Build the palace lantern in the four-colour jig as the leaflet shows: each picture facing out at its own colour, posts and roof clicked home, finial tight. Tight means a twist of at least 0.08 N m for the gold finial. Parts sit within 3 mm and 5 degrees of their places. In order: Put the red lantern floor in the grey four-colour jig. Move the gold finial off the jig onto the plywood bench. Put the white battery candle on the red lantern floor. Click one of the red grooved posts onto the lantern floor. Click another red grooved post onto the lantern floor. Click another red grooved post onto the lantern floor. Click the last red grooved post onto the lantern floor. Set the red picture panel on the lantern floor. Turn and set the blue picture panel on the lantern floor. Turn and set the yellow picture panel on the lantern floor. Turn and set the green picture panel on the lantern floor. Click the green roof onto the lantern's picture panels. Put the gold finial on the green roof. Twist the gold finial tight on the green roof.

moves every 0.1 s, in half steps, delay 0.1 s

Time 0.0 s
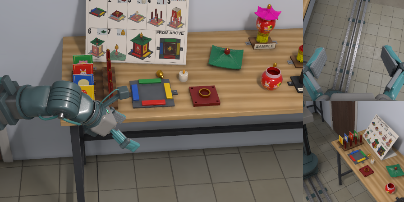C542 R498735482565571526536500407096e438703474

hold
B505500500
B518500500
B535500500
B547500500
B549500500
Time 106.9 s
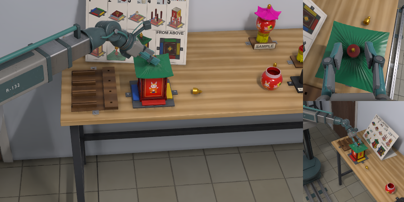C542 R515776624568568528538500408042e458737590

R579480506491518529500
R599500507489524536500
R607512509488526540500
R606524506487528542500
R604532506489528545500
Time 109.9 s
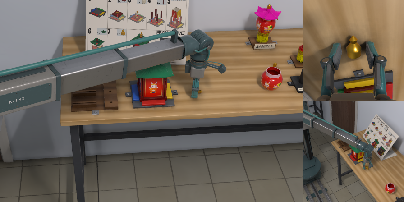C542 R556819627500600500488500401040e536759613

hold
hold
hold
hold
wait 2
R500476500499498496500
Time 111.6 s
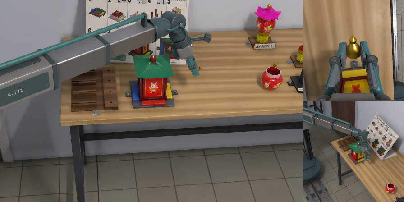C542 R553790627548588502505500400024e506739610

R463430499504484452500
R457432497504486452500
R453436496506486452500
R447440497508486453500
R443446496508484453500
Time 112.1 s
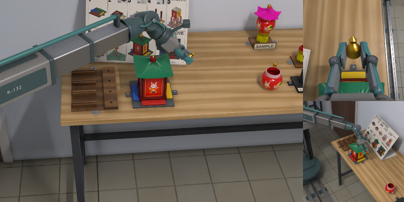C542 R544776626574567511515500401024e484738603

R437452494508484453500
R435456496510484453500
R433462495512484454500
R431464495512484454500
R429468494514486454500
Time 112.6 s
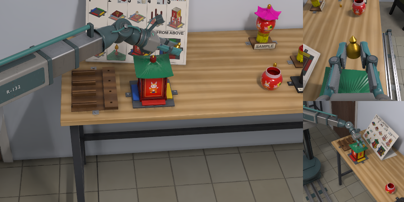C542 R531767625589538524526500403024e463744594

R427474494513486456500
R427482496513484456500
R427496496513484458500
R439518497513486466500
R452538500511490474500
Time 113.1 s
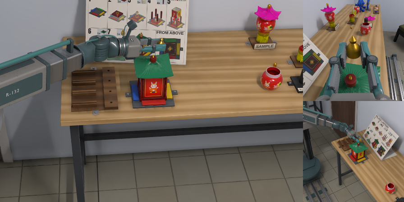C542 R517764624593508535535500406024e447755586

R471542501
R485536500
R496522501501498496500
R500512500
hold
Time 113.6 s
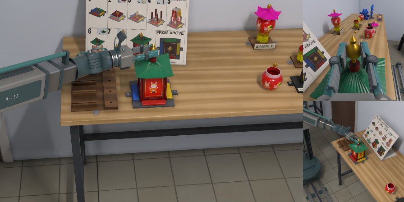C542 R513771624593500538538500407024e445764584

hold
hold
R500504500
R500508500
R500512500
R500514500
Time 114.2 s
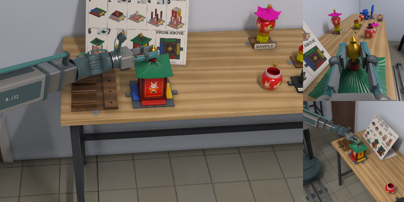C542 R513772624593500538538500407024e445765584

R500514500
R500512500
R500510500
hold
R500504500
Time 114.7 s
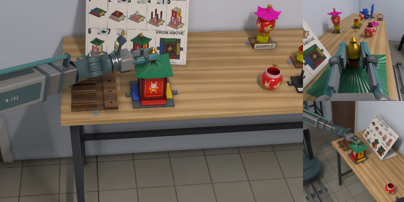C542 R513774624593500538538500407024e445767584

hold
hold
R500500500500500500518
hold
hold
hold
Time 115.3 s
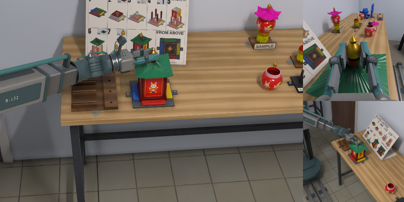C542 R513775624593500538538500407035e445767584

hold
hold
R502498500499500504500
R502494500495500511500
R504490499490498522500
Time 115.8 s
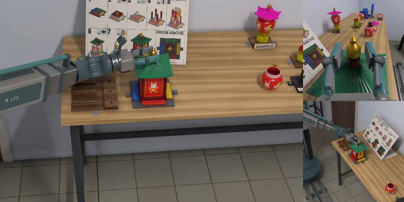C542 R513774624593501538538500407042e445766584

R502490499488498530497
R502488500487496536500
R501490502484496537500
R501490504484496539500
R501490504481494541500
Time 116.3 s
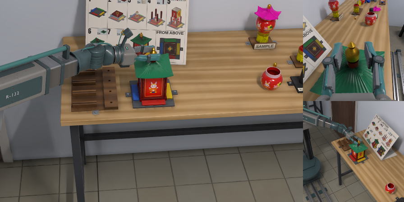C542 R514772624589524538539500408039e447753584

R499490504481494543500
R499490504480494545500
R499490504480494546500
R499490504479494548500
R497490503477492548500
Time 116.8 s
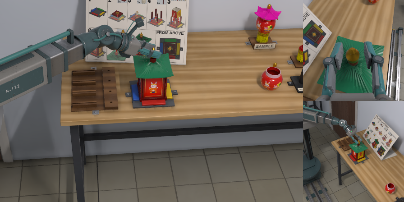C542 R515770624576555535542500409039e455737587

R497488503478492546500
R498488501478494546500
R500486502478494546500
R500486502478494546500
R501488502476494545500
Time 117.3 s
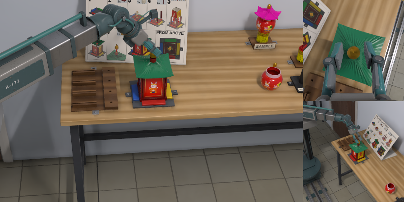C542 R514768624553581527546500411039e468723593

R502488500476496545500
R502494500476496545500
R502500500476496545500
R500510500476496544500
R500512500477496542500
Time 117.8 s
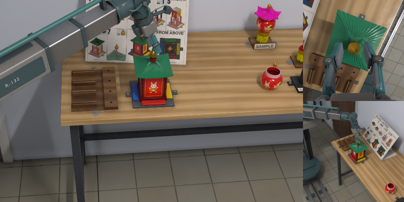C542 R514767625523596513549500413039e484715602

R499516498478496538500
R499516498481496532500
R500522498486498521500
R500524500
R500520500
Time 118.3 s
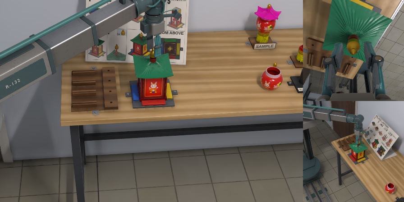C542 R514771624501600500551500414039e495717608

R498512500
hold
hold
hold
R500500502500500500474
hold
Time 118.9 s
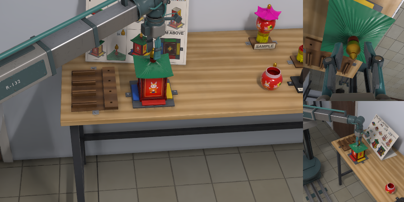C542 R514772624500600500550500414039e495718608

hold
hold
hold
hold
hold
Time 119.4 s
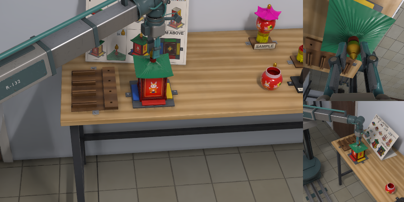C542 R514772624500600500550500414025e495718608

hold
R500500500500512500500
R500500500500544500500
R500500500500582500500
R500500500500616500500
R500500500500640500500
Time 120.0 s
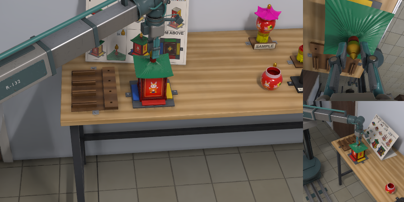C542 R514772624500600500525500403025e495718608

R500500500500652500500
R500500500500656500500
R500500500500656500500
R500500500500658500500
R500500500500658500500
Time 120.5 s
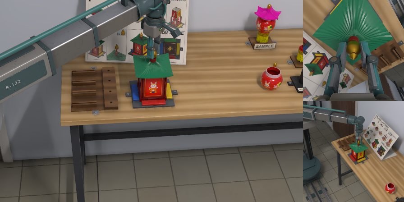C542 R514772624500600500428500431025e495718608

R500500500500658500500
R500500500500658500500
R500500500500658500500
R500500500500658500500
R500500500500658500500
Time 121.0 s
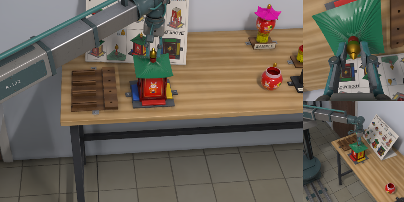C542 R514772624500600500406500534025e495718608

R500500500500658500500
R500500500500658500500
R500500500500658500500
R500500500500658500500
R500500500500658500500
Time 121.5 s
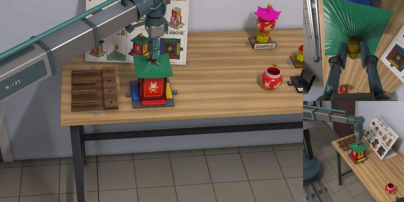C542 R514773624500600500499500600025e495718608

R500500500500658500500
R500500500500658500500
R500500500500658500500
R500500500500658500500
R500500500500652500500
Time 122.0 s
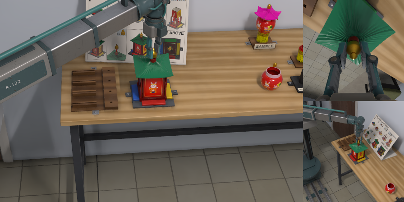C542 R514773624500600500584500555025e495718608

R500500500500638500500
R500500500500612500512
R500500500500572500500
hold
hold
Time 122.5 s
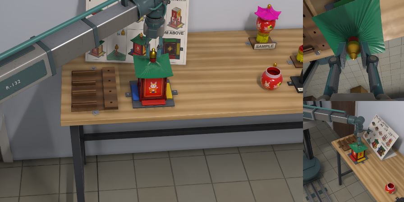C542 R514773624500600500597500476037e495718608

hold
hold
R500500500500488500500
R500500500500456500500
R500500500500418500500
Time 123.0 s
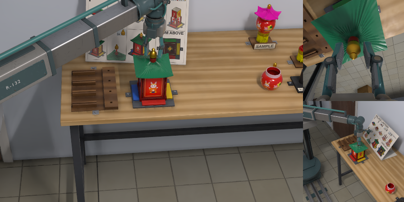C542 R514773624500600500598500478037e495718608

R500500500500382500500
R500500500500360500500
R500500500500348500500
R500500500500344500500
R500500500500342500500
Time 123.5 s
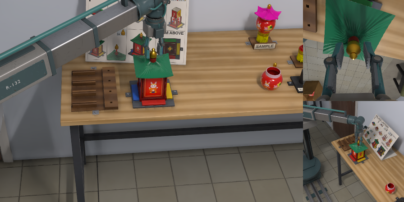C542 R514773624500600500573500568037e495718608

R500500500500342500500
R500500500500342500500
R500500500500342500500
R500500500500342500500
R500500500500342500500
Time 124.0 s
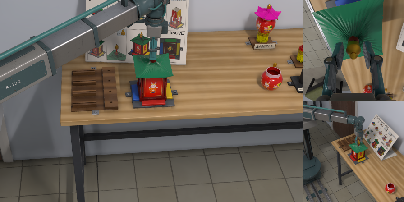C542 R514773624500600500482500598037e495718608

R500500500500342500500
R500500500500342500500
R500500500500342500500
R500500500500342500500
R500500500500342500500
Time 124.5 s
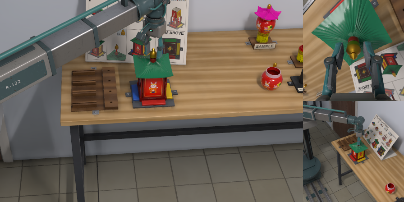C542 R514773624500600500404500528037e495718608

R500500500500342500500
R500500500500342500500
R500500500500342500500
R500500500500344500500
R500500500500344500500
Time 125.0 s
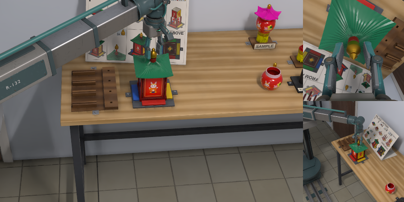C542 R514773624500600500432500426037e495718608

R500500500500342500500
R500500500500348500500
R500500500500360500500
R500500500500388500476
R500500500502428500500
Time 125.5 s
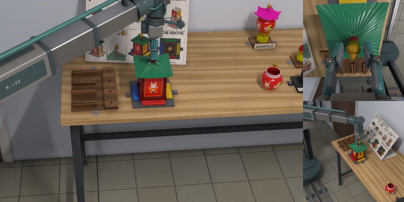C542 R514773624500600499530500405037e495718608

hold
hold
hold
hold
hold
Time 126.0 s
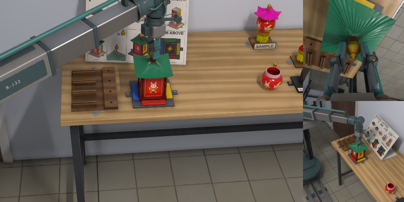C542 R514773624500600500551500414025e495718608

hold
R500500500500534500500
R500500500500572500500
R500500500500612500500
R500500500500634500500
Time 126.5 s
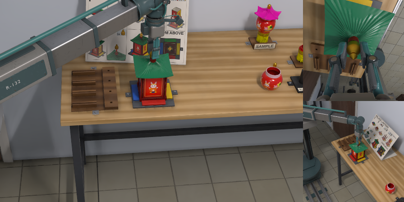C542 R514773624500600500522500402024e495718608

R500500500500648500500
R500500500500654500500
R500500500500656500500
R500500500500658500500
R500500500500658500500
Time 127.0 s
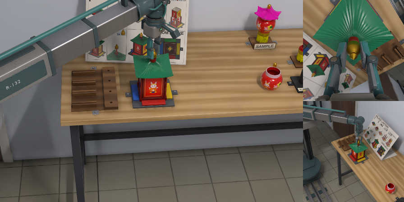C542 R514773624500600500425500433024e495718608

R500500500500658500500
R500500500500656500500
R500500500500656500500
R500500500500658500500
R500500500500658500500
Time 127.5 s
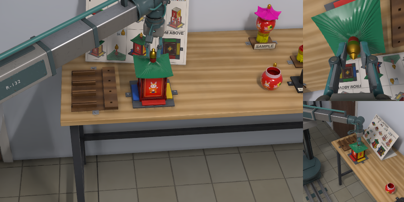C542 R514773624500600500407500537024e495718608

R500500500500658500500
R500500500500658500500
R500500500500658500500
R500500500500656500500
R500500500502656500500
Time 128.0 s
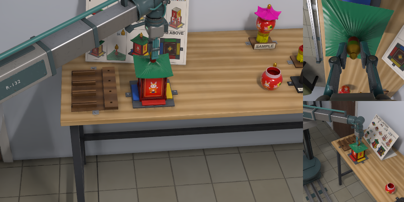C542 R514773624500600500502500600024e495718608

R500500500502656500500
R500500500500658500500
R500500500500658500500
R500500500500658500500
R500500500500658500500
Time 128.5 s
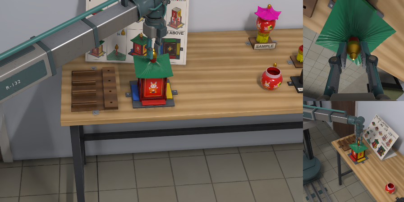C542 R514773624500600500585500553024e495719608

R500500500500658500500
R500500500500654500500
R500500500500642500500
R500500500500622500512
R500500500500584500500
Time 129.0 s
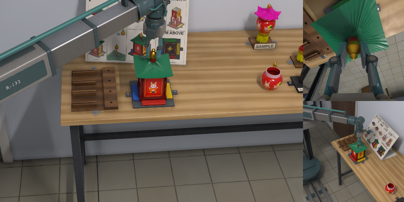C542 R514773624500600500589500454024e495719608

hold
hold
R500500500500500500500
R500500500500466500500
R500500500500430500500
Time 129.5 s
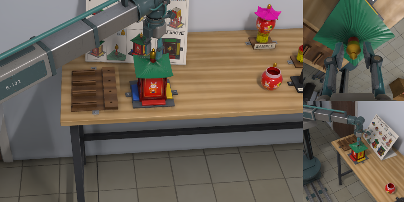C542 R514773624500600500581500441037e495719608

R500500500500392500500
R500500500500366500500
R500500500500352500500
R500500500500346500500
R500500500500344500500
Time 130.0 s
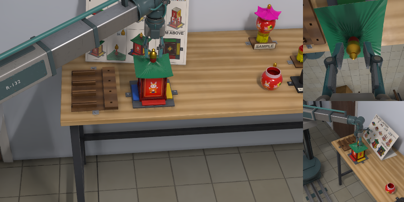C542 R514773624500600500597500526037e495719608

R500500500500342500500
R500500500502342500500
R500500500502342500500
R500500500500344500500
R500500500500344500500
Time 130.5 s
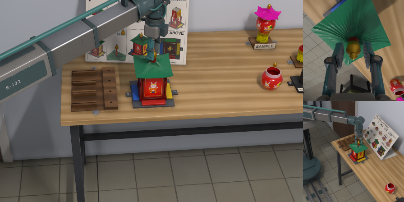C542 R514773624500600500510500600037e495719608

R500500502500342500500
R500500500500342500500
R500500500500342500500
R500500500500344500500
R500500500500344500500
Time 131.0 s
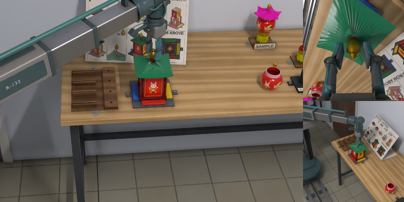C542 R514773624500600500422500562037e495719608

R500500500500342500500
R500500500500342500500
R500500500500342500500
R500500500500344500500
R500500500500344500500
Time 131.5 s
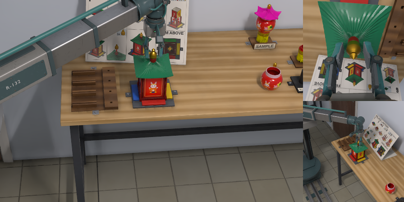C542 R514773624500600500409500458037e495719608

R500500500500344500500
R500500500500342500500
R500500500502342500500
R500500500502344500500
R500500500502358500500
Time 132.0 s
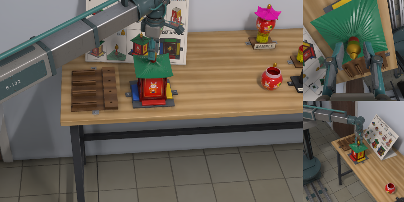C542 R514773624500600500496500400037e495719608

R500500500500378498476
R500500500500418498500
R500500500500456500500
R500500500500482500500
hold
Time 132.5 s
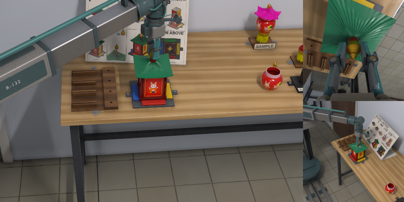C542 R514773624500600500550500414025e495719608

hold
hold
hold
R500500500500536500500
R500500500500572500500
R500500500500612500500
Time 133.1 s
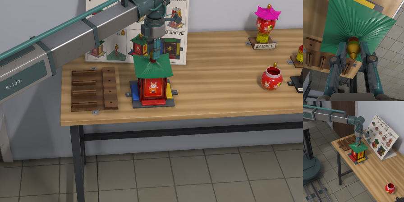C542 R514773624500600500543500410025e495719608

R500500500500634500500
R500500500500648500500
R500500500500654500500
R500500500500656500500
R500500500500658500500
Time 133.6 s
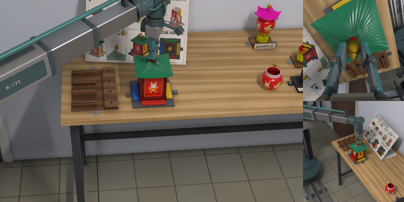C542 R514773624500600500451500413025e495719608

R500500500500658500500
R500500500500658500500
R500500500500656500500
R500500500500656500500
R500500500500656500500
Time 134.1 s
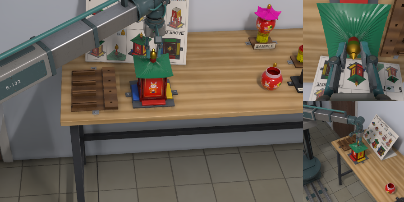C542 R514773624500600500400500504025e495719608

R500500500500658500500
R500500500500658500500
R500500500500658500500
R500500500500658500500
R500500500500658500500
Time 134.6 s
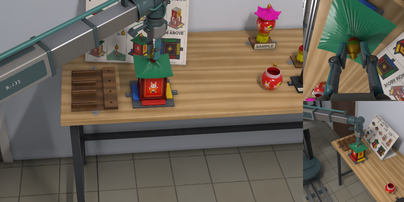C542 R514773624500600500459500591025e495719608

R500500500500658500500
R500500500500656500500
R500500500500656500500
R500500500500658500500
R500500500500658500500
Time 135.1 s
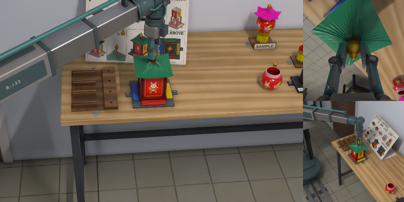C542 R514773624500600500563500578025e495719608

R500500500500658500500
R500500500500656500500
R500500500500654500500
R500500500500642500500
R500500500500624500512
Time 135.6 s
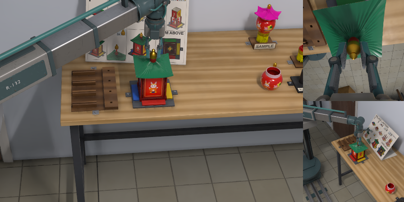C542 R514774624500600500598500479025e495719608

R500500500500584500500
hold
hold
hold
hold
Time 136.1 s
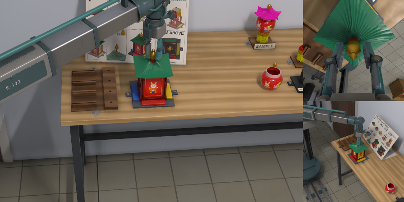C542 R514774624500600500578500438037e495719608

R500500500500496500500
R500500500500468500500
R500500500500434500500
R500500500500398500500
R500500500500376500500
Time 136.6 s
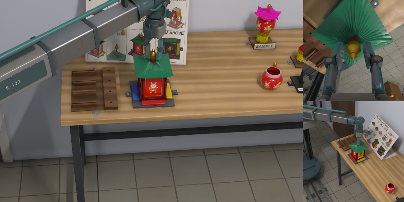C542 R514774624500600500593500463037e495719608

R500500500500362500500
R500500500500356500500
R500500500500354500500
R500500500500352500500
R500500500500352500500
